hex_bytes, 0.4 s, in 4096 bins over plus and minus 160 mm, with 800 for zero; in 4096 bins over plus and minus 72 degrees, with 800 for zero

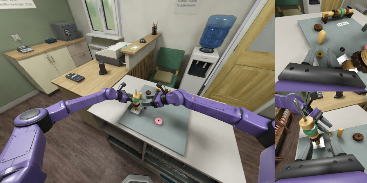R 55 465 411, -74 56 39, 48 2 88, 57. L -35 541 508, 73 57 37, 46 0 -89, 39. Base. Camera 607, 0 68 73, 100 0 0

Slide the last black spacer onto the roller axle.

58F9009978DF84476AA6D80080080080080080095D800800800
